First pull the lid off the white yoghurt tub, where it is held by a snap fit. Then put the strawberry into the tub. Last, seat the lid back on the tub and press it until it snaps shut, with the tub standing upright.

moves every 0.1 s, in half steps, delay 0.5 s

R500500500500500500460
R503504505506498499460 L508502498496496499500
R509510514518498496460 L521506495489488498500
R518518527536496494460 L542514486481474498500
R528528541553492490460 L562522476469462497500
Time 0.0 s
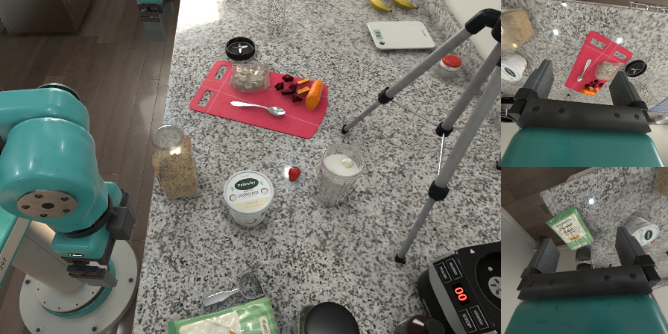C555 R449623297500600500506500600094 L446621437500600501505499600094

R535534554564494485466 L578530464460452497500
R538534559570496482500 L583532452454448498500
R545536562575502477500 L587536441451446503500
R545534562573510477500 L580534435452450507500
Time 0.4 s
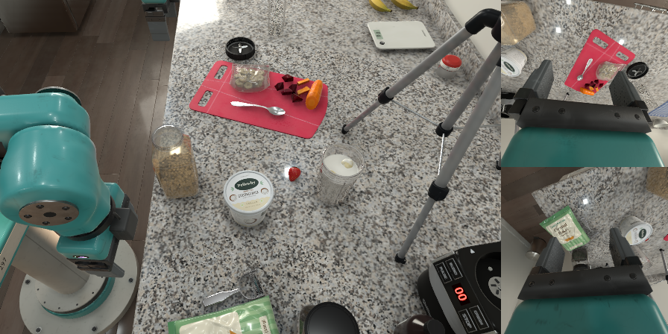C555 R451624299502600509504491599071 L449622436501600495498505600094

R548536557569516478500 L576536429451452511500
R550538556565524479500 L569536425452452515500
R547538553558532485500 L559534427455456516500
R549542552553538490500 L555534426455460520500
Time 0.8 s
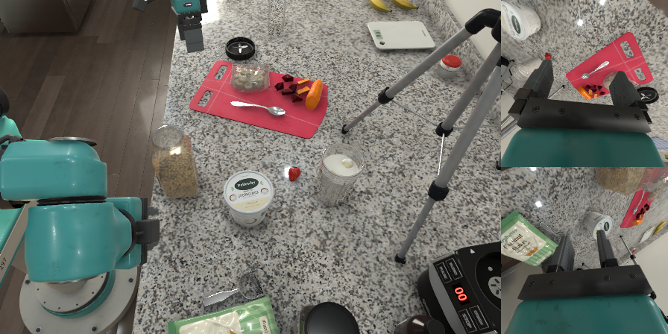C555 R458632311512583555496445584035 L466629427509594467463534586094

R548546549548542493500 L547534428458462522500
R545550543541546499500 L543534427459464526500
R541552536532546505500 L537534426459466528500
R535548529524540507500 L529540422456466533500
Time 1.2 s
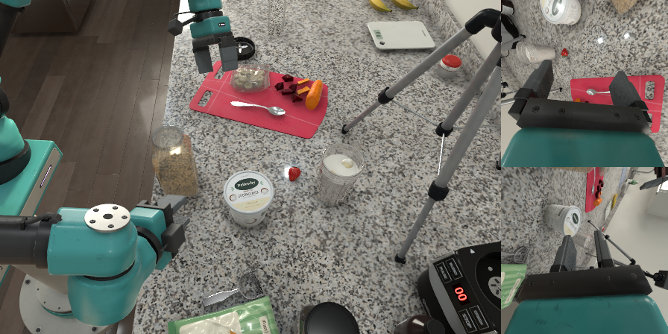C555 R469640324533544584493413548032 L482637411517579441433553552094

R523538519516530507500 L520542416456464539500
R512524509508518506500 L510544416457466545500
R505512505503508503500 L496542421461470544500
L489534441469478536500
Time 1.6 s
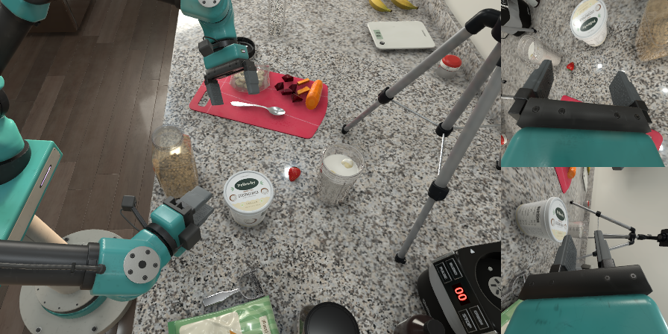C555 R479650334560515579501402518032 L492645395524562425414549513094

L487522462479486525500
L491512479489492515500
R500500500 L496504491
L499502496498500502500
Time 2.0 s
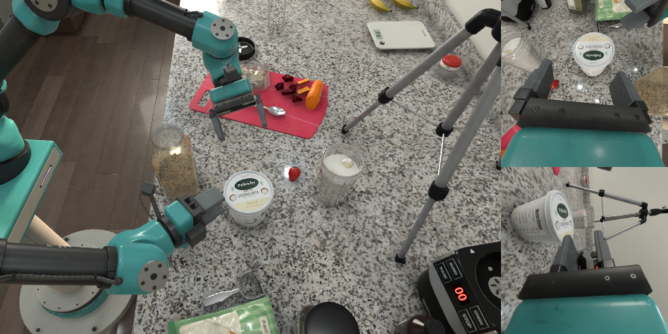C555 R484656338574511567508401508032 L496654377529544415405520478094

hold
hold
L500502500
R500506500 L500512498
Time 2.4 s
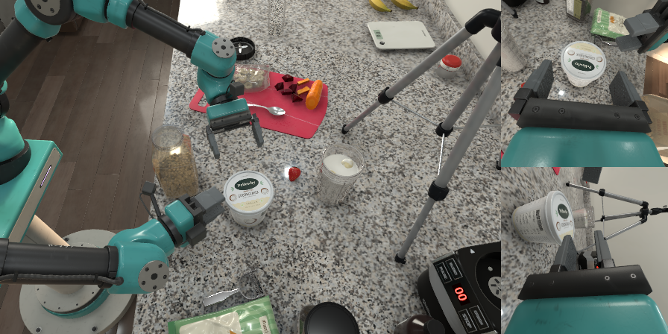C555 R484657338574511567508401507032 L494658370531537413406500467094

R500514500 L501526494
R500526500 L503548487
R500534498 L502566481
R502538498 L503578479
R502540500 L504578481
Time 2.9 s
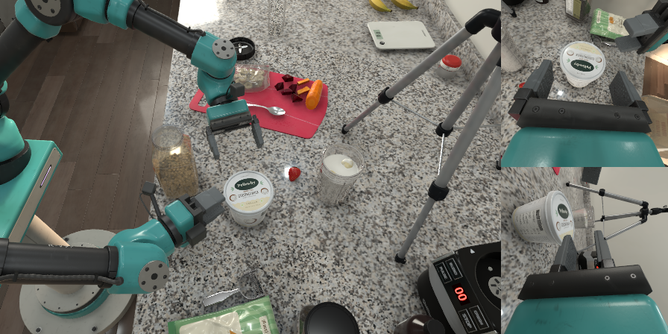C555 R484657338574511567508401507032 L494658370531537412406500467094

R502538502 L504578483
R502530502 L505572485
R502520502 L506560488
R502510502 L504548491
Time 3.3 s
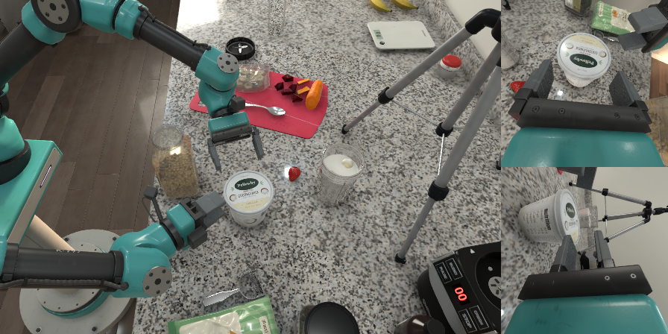C555 R484662338574511567508401508032 L494668367530537412406500467094

R500504502 L503530493
R500502500 L501516496
L500508498
hold
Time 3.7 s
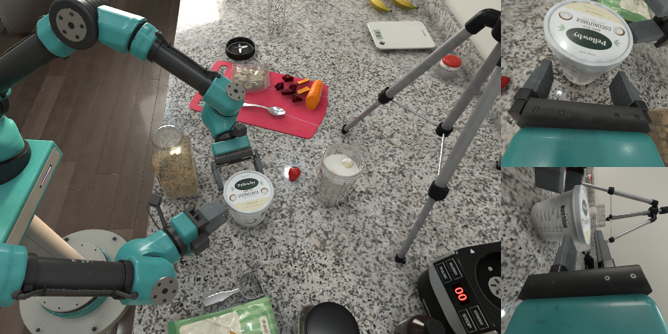C555 R484670338574511567508401507032 L495685363530537412406500467094

hold
hold
L503500495
L506502488
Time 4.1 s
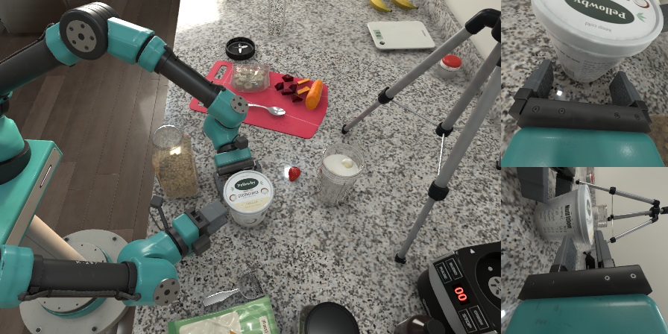C555 R485671339574511567508401507032 L495692361531537412406500467094

L506504482
L506502480
L508500480
L506500482
L505502487
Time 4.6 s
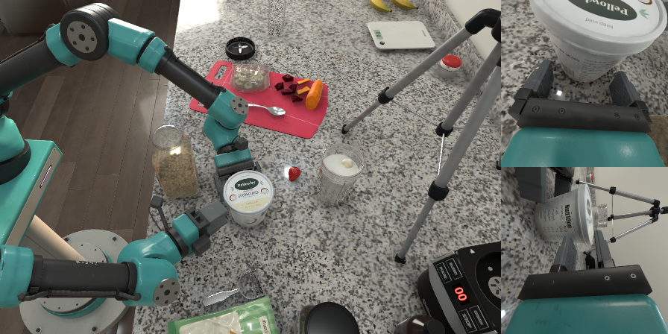C555 R485671338574511567508401507032 L496693360531537412406500467094

L504500491
hold
hold
L500500500500500500493
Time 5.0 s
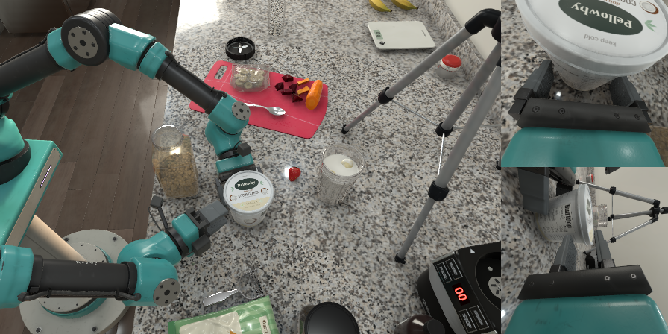C555 R485671338574511567508401507032 L497693356530537412406500467094

hold
L500500500500500500493
hold
L500500500500500500493
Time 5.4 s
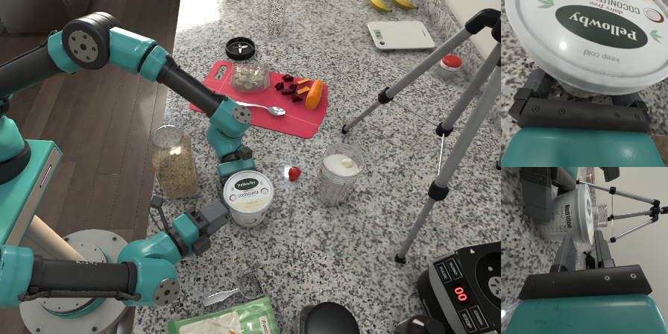C555 R485671338574511567508401507032 L498693355530537412406500467094

L500500500500500500493
hold
hold
R503500503
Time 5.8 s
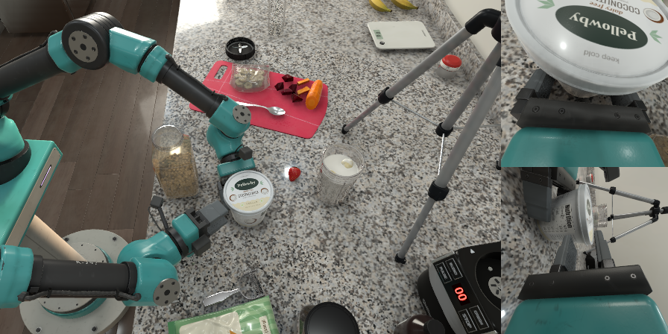C555 R485671338574511567508401507032 L498693355531537412406500467090

R508502506
R510502510
R513500511
R513500511
R510500510
R508498506
R505500505
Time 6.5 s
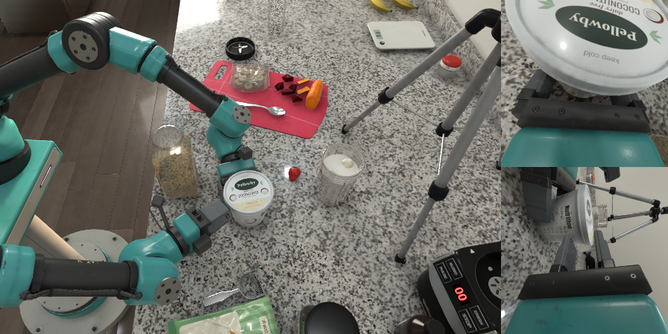C555 R485671339574511567508401507032 L498693355531537412406500467089

hold
hold
R500500500500502500493
hold
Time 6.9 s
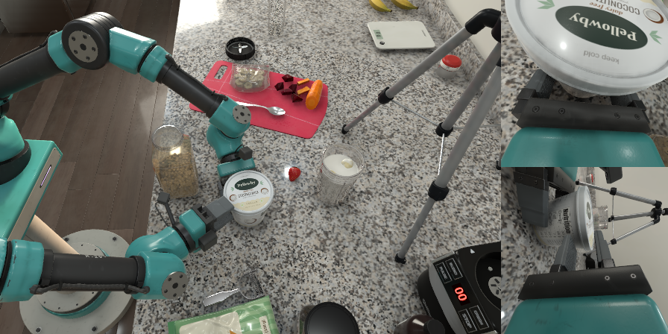C555 R488671341574511567508401507032 L498693355531537412406500467089

R500500500500500500493
R500500500500500500493
R500500500500500500493
R500500500500500500493
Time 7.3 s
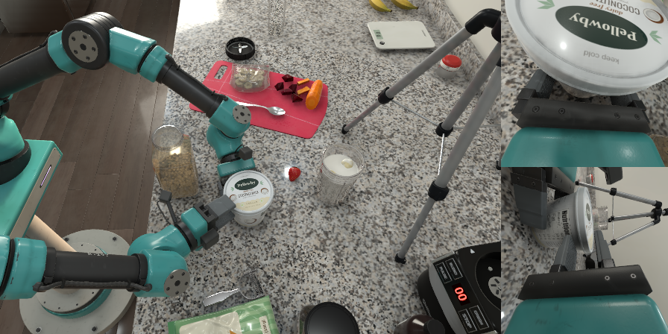C555 R489671342574511567508401507032 L498693355531537412406500467089

R500500500500500500494
R500500500500500500495
hold
R500500500500500500496
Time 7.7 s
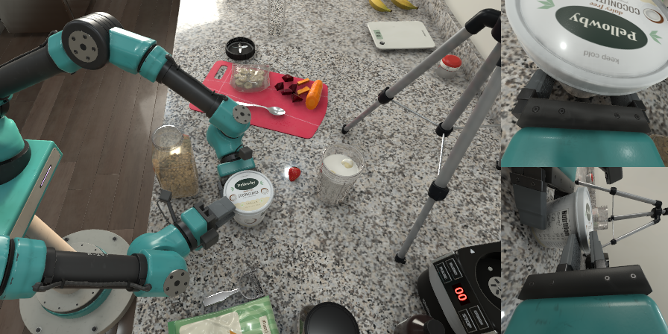C555 R489671342574511566508401507018 L498693355531537412406500467089

hold
hold
R500496500
R500492500
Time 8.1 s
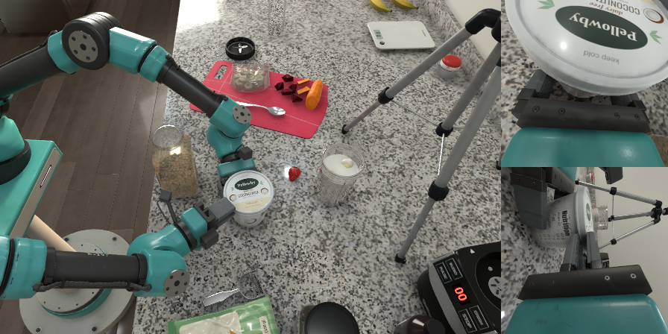C555 R489671342574511566508401507011 L498693355531537412406500467089

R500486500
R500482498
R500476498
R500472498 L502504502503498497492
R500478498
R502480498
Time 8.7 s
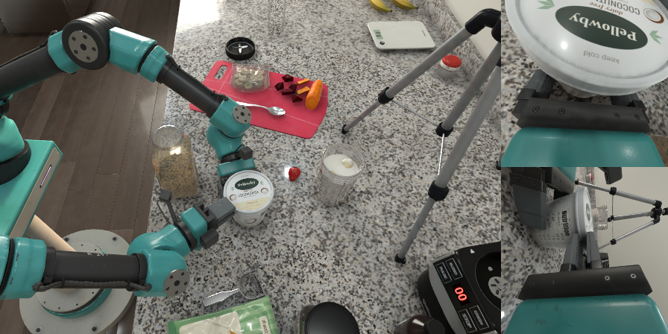C555 R489671342574511566508401508011 L498693354530537412406498467090

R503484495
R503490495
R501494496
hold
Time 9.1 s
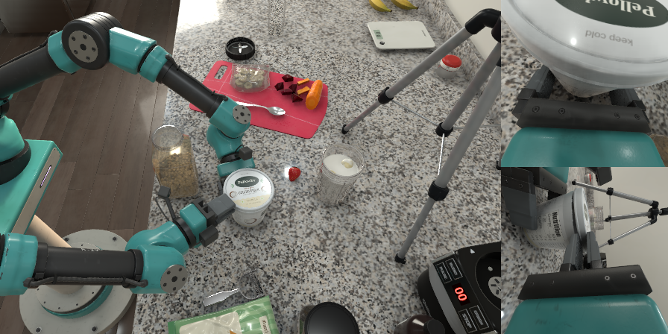C555 R489667342574511566508401507012 L498693355531537413406500467089

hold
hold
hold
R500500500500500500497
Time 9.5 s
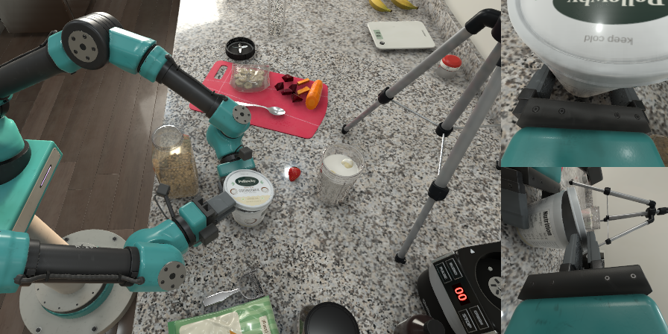C555 R489663341574511566508401507012 L498693355531538413406500467088

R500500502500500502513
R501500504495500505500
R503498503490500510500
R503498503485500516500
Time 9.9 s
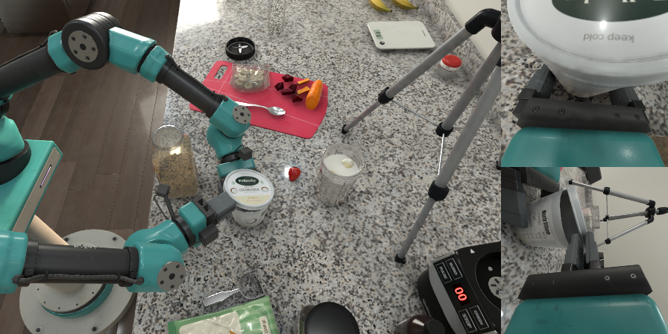C555 R489663341574511566508401507004 L498693355531538413406500467088

R503502503482500520500
R503502503482500520500
R502500502482500519500
R502498502487500515500
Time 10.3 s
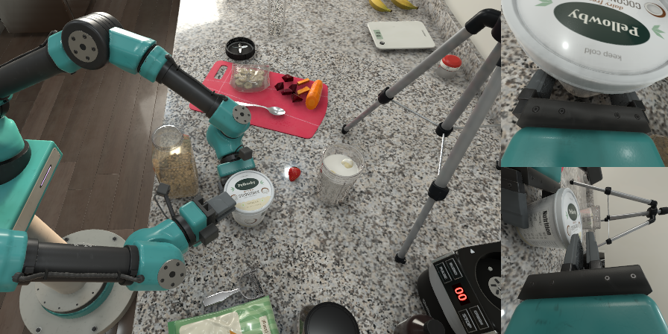C555 R489663341574513566510401509014 L498693354531538413406500467088

R502500500492502510500
hold
R500500500498500500500
hold
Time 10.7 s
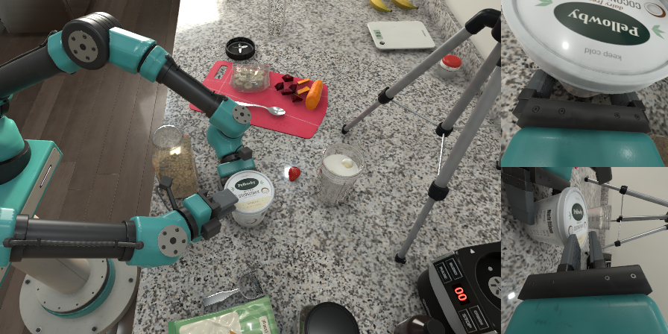C555 R490663342571531564523405520017 L498693354531538413406500467088

hold
R494500499505500495503
R489500496510500490510
R485502489516500482500
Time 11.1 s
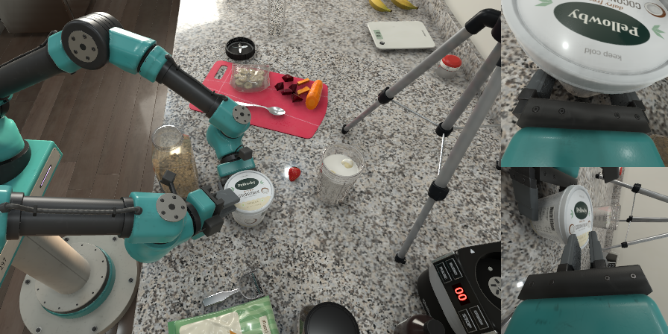C555 R490663342568540561530409527017 L498693354531538413406500467088

R483506489521498477503
R490516490521500477500
R495524495520500479500
R502530498513500487500
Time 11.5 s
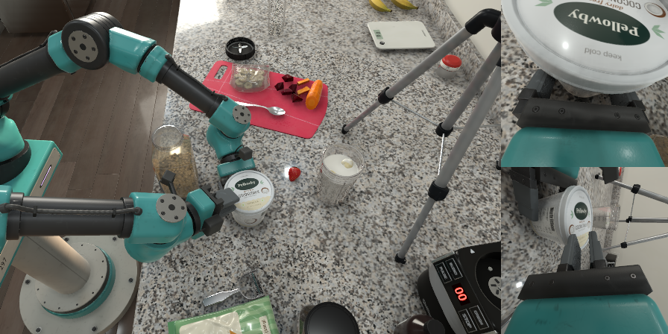C555 R490663342569539562529408526020 L498693355531538413406500467088

R505532503
R508520508502500498500
R510510510
R508504508
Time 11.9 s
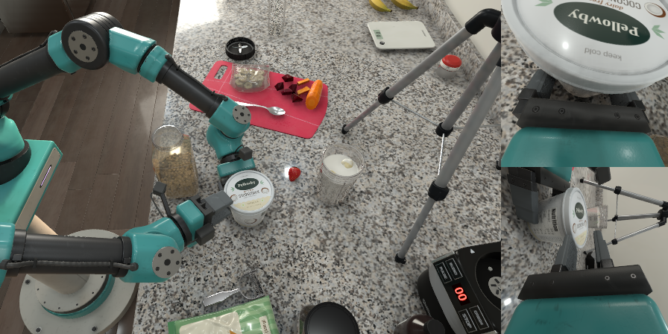C555 R487665340573519565514402513030 L498693354531538413406500467088

R506502507
hold
hold
R502500500500500500470
